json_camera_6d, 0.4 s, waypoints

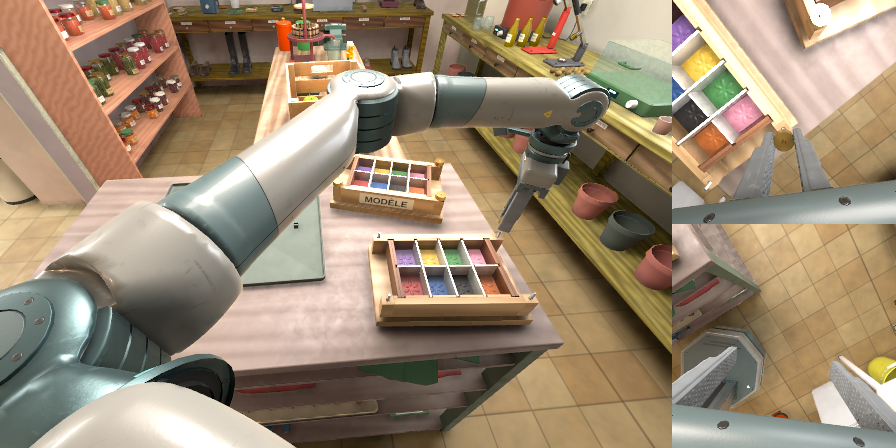R 525 263 285, 0 71 70, 83 40 -40, 128. L 374 -7 651, 0 71 70, 47 -62 63, 26. Base. Head 34 45. Camera 1420, 0 -71 -71
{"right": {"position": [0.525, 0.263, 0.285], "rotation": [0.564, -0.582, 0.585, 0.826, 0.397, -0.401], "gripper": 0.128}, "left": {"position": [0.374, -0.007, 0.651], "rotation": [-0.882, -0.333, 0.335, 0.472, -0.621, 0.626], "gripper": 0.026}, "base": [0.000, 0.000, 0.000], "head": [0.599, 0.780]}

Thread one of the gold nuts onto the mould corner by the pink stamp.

{"right": {"position": [0.525, 0.263, 0.285], "rotation": [0.564, -0.583, 0.585, 0.826, 0.396, -0.402], "gripper": 0.128}, "left": {"position": [0.373, 0.006, 0.662], "rotation": [-0.881, -0.333, 0.335, 0.472, -0.621, 0.626], "gripper": 0.016}, "base": [0.000, 0.000, 0.000], "head": [0.599, 0.780]}
